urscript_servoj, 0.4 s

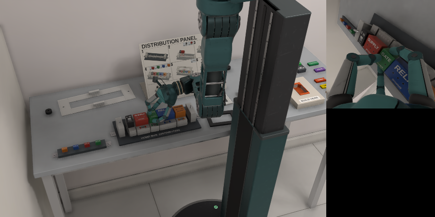R joints 101 -2 81 80 -99 78, 232 -273 72, 67 -1 -74, -74 0 -67, 30, tips 0 -6 142, 28 16 151, -27 16 151. Torso joints 834. Base. Camera 528 967 1159, -21 -74 -64, -96 29 -2
servoj([1.7685, -0.0282, 1.4210, 1.3967, -1.7286, 1.3548])
rq_move(203)
set_thumb([0.000, -0.006, 0.142])
set_index([0.028, 0.016, 0.151])
set_middle([-0.027, 0.016, 0.151])
set_torso([0.834])
set_base([0.000, 0.000, 0.0000])

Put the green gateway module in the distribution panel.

servoj([1.7687, -0.0273, 1.4163, 1.3878, -1.7258, 1.3566])
rq_move(229)
set_thumb([0.000, -0.001, 0.139])
set_index([-0.011, -0.006, 0.126])
set_middle([0.011, -0.006, 0.126])
set_base([0.000, 0.000, 0.0001])
